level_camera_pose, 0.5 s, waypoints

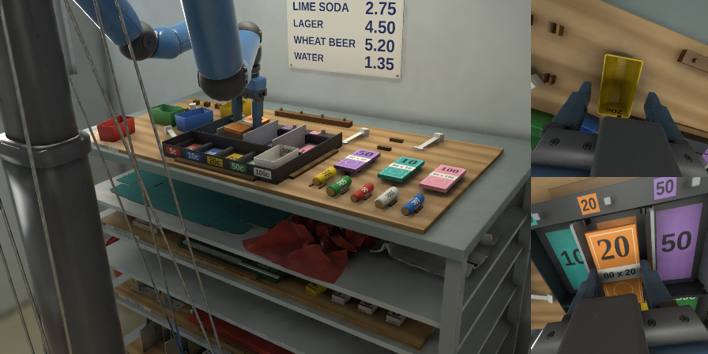R -71 437 1426, -6 100 4, 79 7 -61, 57. L -117 420 1672, 8 99 15, 88 0 -48, 78. Base. Camera 514, -2 39 92, 100 5 0
R482609607494600504579507439057 L471605668508599515588500452078 B500500500

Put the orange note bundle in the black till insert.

R482615607492599507579510440047
